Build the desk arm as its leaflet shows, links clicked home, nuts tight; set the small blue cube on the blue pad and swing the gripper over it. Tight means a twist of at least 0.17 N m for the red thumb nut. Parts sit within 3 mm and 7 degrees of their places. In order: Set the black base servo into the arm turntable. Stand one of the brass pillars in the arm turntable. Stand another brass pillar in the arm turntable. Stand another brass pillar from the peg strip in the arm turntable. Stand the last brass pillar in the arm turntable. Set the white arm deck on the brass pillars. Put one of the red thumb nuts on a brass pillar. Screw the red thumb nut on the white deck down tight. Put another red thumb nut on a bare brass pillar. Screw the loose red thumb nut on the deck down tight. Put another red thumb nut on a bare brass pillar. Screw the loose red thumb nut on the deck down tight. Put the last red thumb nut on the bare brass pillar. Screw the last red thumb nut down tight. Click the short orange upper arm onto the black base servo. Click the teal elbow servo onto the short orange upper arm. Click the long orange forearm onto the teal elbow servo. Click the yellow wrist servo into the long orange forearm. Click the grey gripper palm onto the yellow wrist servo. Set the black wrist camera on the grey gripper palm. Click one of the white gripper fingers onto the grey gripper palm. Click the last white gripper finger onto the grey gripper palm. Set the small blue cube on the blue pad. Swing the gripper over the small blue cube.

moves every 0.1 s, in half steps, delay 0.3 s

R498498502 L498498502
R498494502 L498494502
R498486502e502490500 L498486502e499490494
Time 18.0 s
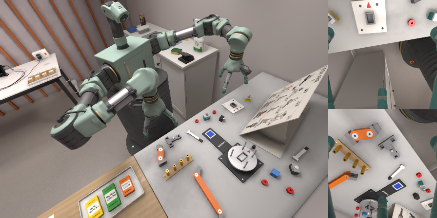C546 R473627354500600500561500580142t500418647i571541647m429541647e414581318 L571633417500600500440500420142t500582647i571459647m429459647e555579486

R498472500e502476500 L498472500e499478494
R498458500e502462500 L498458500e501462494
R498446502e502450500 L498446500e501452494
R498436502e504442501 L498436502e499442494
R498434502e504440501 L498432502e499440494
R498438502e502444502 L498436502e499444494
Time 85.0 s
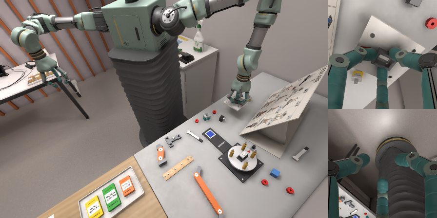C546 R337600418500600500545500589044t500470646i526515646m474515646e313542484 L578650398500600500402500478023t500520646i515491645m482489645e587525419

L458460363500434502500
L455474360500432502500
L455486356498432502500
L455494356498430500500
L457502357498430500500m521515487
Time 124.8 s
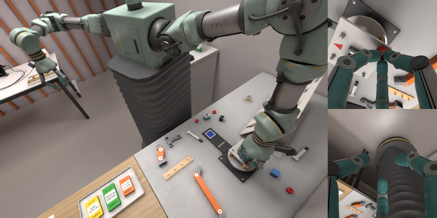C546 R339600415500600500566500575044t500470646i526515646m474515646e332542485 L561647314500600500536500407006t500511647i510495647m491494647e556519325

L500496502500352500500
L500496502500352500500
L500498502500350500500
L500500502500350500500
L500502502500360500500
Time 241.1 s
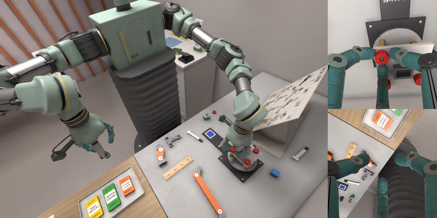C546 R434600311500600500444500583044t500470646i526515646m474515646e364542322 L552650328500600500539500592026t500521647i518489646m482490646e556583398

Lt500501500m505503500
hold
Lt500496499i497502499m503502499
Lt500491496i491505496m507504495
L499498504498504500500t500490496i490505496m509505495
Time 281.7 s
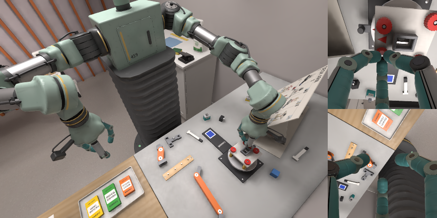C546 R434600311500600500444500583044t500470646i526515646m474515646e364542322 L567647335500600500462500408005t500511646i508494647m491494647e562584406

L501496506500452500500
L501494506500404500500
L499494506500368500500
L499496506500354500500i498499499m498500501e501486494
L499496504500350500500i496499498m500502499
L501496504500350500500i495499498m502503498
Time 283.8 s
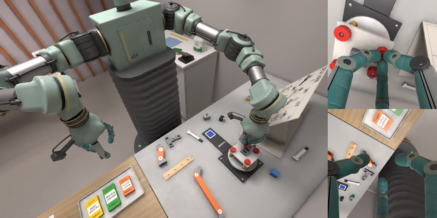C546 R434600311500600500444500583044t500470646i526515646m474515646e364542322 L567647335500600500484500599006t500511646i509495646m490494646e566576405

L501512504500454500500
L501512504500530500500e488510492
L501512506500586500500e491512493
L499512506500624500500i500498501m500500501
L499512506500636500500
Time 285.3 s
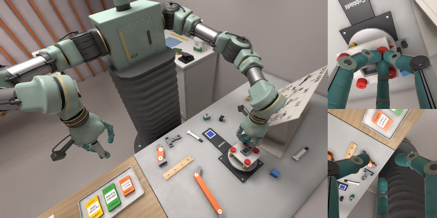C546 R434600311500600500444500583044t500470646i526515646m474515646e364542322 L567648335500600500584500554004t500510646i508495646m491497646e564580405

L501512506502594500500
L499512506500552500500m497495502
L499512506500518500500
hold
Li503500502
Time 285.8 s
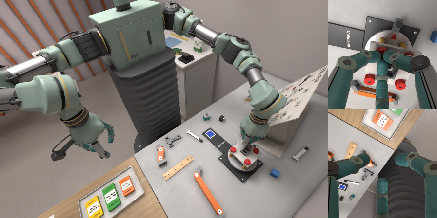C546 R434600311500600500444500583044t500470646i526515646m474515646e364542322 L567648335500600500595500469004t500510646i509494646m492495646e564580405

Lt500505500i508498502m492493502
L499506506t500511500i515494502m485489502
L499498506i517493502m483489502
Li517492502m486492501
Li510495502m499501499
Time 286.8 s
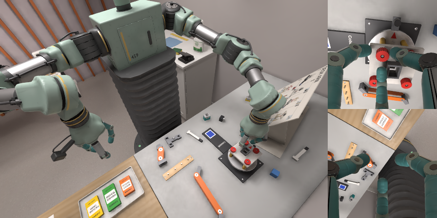C546 R434600311500600500444500583044t500470646i526515646m474515646e364542322 L567648335500600500594500465030t500521646i522488647m480488647e564581406

L500504502
L500510502498502500500
L500514502
L500512502t500496500i496502500m503502500
Li496503500m504502500
L499502504t500495500i496503500m504502500
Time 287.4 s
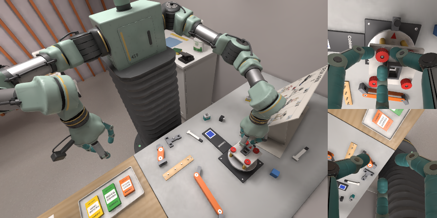C546 R434600311500600500444500583044t500470646i526515646m474515646e364542322 L567649335500600500593500464027t500521646i519489647m481489646e564582406

Lt500495500i500501500m504502500
Lt500495500m504502500
Lt500497499i495503498m504502498
Lt500492495i486508493m511507493
Lt500486492i480512488m518511488
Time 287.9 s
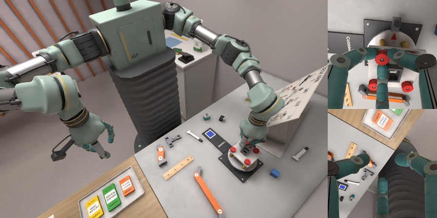C546 R434600311500600500444500583044t500470646i526515646m474515646e364542322 L567650335500600500593500464019t500516647i517491647m485491647e563582406

L501498504500502500500t500484492i479512488m519511488
L501498504500514500500t500485492i481511488
L501498504500530500500
L501498504500542500500
L500498502500546500500i482513489
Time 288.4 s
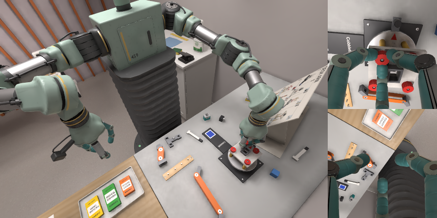C546 R434600311500600500444500583044t500470646i526515646m474515646e364542322 L567651335500600500592500462015t500515646i514491646m487492646e563582406

L500496502500546500500
L500496502500544500500
L501498504500544500500
L501498504498546500500
L501498504498546498500
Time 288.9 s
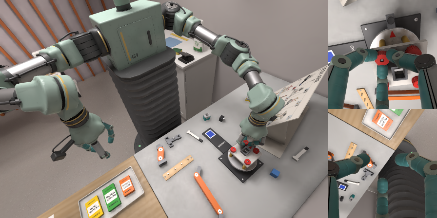C546 R434600311500600500444500583044t500470646i526515646m474515646e364542322 L567651335500600500575500434015t500515646i514491646m486492646e563583405

L501498504500546498500
L500498502500546500500
L500496502500546500500i484514489
L500496502500544500500
L500496502500542500500
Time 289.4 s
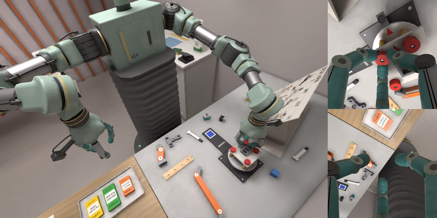C546 R434600311500600500444500583044t500470646i526515646m474515646e364542322 L567651335500600500549500413015t500515646i513491646m486492646e563584406

L500498502500530500500
hold
hold
hold
L500496502498488500500t500489494i487511492m515507491
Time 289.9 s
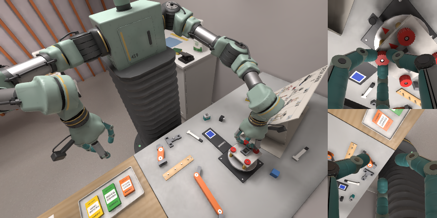C546 R434600311500600500444500583044t500470646i526515646m474515646e364542322 L567651335500600500524500403015t500515646i513491646m486493646e562584405

L500496502498476500500t500496499i496504498m505503498
L501496504498468500500t500501500i501500500m499500500
L499498504500460500500t500502500i502499500m498500500
L501498504500434500500t500503500i502498500m497499500
L498498502500404500500
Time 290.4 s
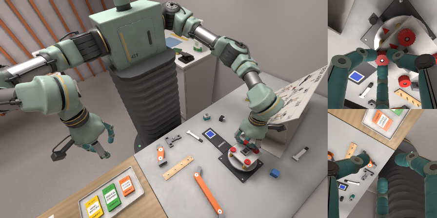C546 R434600311500600500444500583044t500470646i526515646m474515646e364542322 L567651335500600500534500406018t500516646i514490646m485491646e563584406

L498496502500384500500t500502500i501499500e497488492
L498496502498384502500t500496500i500501500m503501500
L498498502498416502500
L496498503i497498499m500499500
L494498503500486500500t500496500m499501500
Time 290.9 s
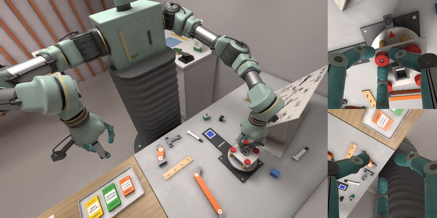C546 R434600311500600500444500583044t500470646i526515646m474515646e364542322 L568651335501600500585499447025t500518646i521491647m483490646e563583406

Lt500496500
Lt500498499i492498498m503504499
Lt500493496i484503494m511508494
Lt500488492i477508489m518512489
L496498503500504502500t500486492i474509487m520513488
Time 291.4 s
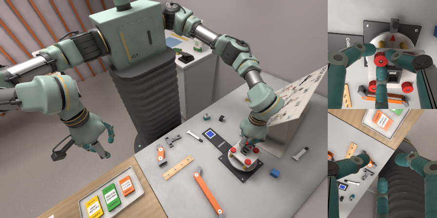C546 R434600311500600500444500583044t500470646i526515646m474515646e364542322 L568651335501600500593499464022t500514647i523493647m483488647e563582406

L498498502500516500500t500486492i483505491
L496496503500530500500i484505492
L496496503500542500500
L496496503500546500500
L496496503500546500500
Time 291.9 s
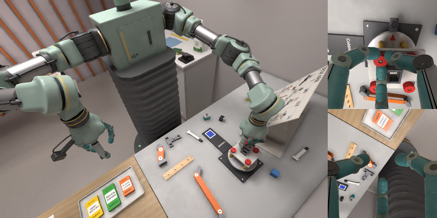C546 R434600311500600500444500583044t500470646i526515646m474515646e364542322 L568651335501600500590500457014t500512645i515496644m485490646e563583406

L496496503498546500500i486508492m520510489
L496496503500548500500
L496496503500548500500
L496496503500548500500i488509493m522508489
L496496503500548500500
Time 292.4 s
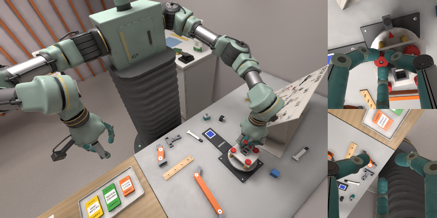C546 R434600311500600500444500583044t500470646i526515646m474515646e364542322 L568651335500600500572500430014t500512645i514495644m483492646e563583406

L496496503500548500500t499487493i489511492m523506488
L496498503500548500500
L496498503500548500500
L497496505500546500500t499487493i490512492m524505488
L497496505500534500500t499487493i490513492
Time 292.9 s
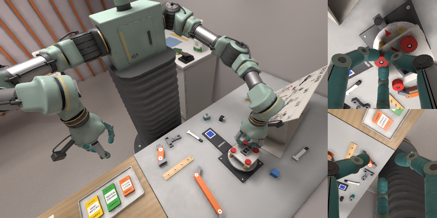C546 R434600311500600500444500583044t500470646i526515646m474515646e364542322 L568651335500600500544500410014t500512645i513494644m483492646e563584406

Lt499486493m525504488
Lt498487493i490509493m525503488
Lt498487493i493499498m525505487
Lt498488493i492495499m522507487
L504498513500500500500t499491495i496499500m516506491
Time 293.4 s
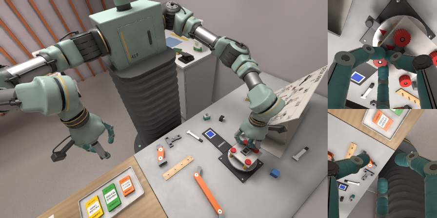C546 R434600310500600500444500583044t500470646i526515646m474515646e364542322 L567651334500600500525500403011t500511645i513506641m486491646e562584405

L506498513500490500500t500497499i498499500m506502498
L506498513500478500500t500501500i501500500m499499500
L506498511502468500500t500502500i502498500m498498500
L504498511502460500500t500502499i503497500m498498499
L504500510502436500500t500501499i503496501m498498500
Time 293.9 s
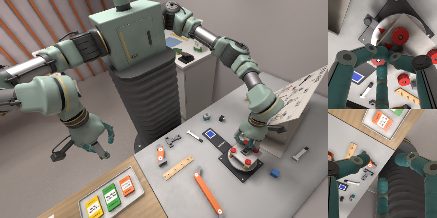C546 R434600311500600500444500583044t500470646i526515646m474515646e364542322 L567651334500600499529499404013t500512645i512508640m486491646e562584406

L503498506500406500500t500500499m499498500e499490494
L501498504500384500500t500499499m499499500
L501496504500384500500t500503501i499487506m501502501
L499496504500418500500m498501501
L499498504500456500500t500502501i501488504m499501500
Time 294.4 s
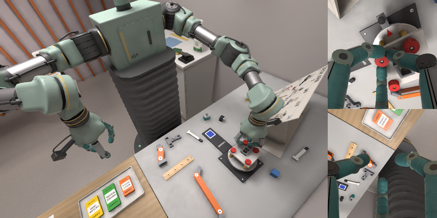C546 R434600311500600500444500583044t500470646i526515646m474515646e364542322 L567651335500600500574500433019t500515645i516505641m483488646e563583406

Lt500495498i493498497m507505496
Lt500488495i486506492m515509492
Lt500486493i482509489m518510490
L500496502498504500500t500492496i489505494m510506494
L500496502498516500500t500493497m510506495
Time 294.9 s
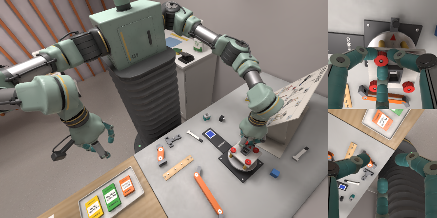C546 R434600311500600500444500583044t500470646i526515646m474515646e364542322 L567651335500600500593500464017t500515645i515493645m485491645e563583406

L500496502500530500500
L498496502500542500500t500492496i487507493m512507494
L498496502500546500500t500493497i489506495m511505495
L498496502500546500500
L501496504500546500500i490508494m512502495
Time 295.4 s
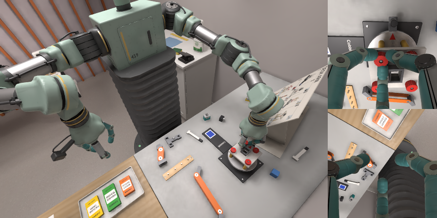C546 R434600311500600500444500583044t500470646i526515646m474515646e364542322 L567651335500600500587500451016t500514645i514491645m485493645e563583405

L501496504500546500500i490510494
L501496504500546500500t500493496i489511493m513501494
L501496504500546500500t500491496i488513492m516501493
L501496504500546500500t500490495i487516490m519501492
L501496504498546500500t500489494i487517489m520500490
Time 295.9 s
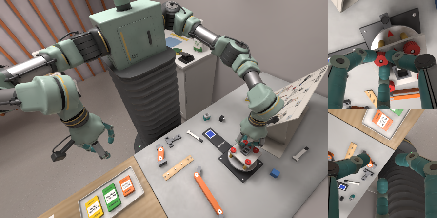C546 R434600311500600500444500583044t500470646i526515646m474515646e364542322 L567651335500600500566500425016t500514645i513489645m484495645e563584406

L501496504498546500500i488518489m521499491
L499496504500546500500m521498491
L499496504500544500500i488519489m521497491
L499496504500530500500
L499496506500516500500i490520490m522495491
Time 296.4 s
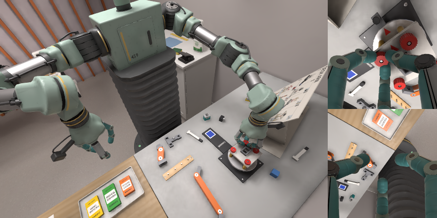C546 R434600311500600500444500583044t500470646i526515646m474515646e364542322 L567651335500600500537500407015t500514645i512489645m484496644e563584406

hold
hold
L499496506500490500500t500492496i489513492m516498493
L499496506500478500500t500497499i497505498m505499498
L499496504500470500500t500501500i500499500m499500500
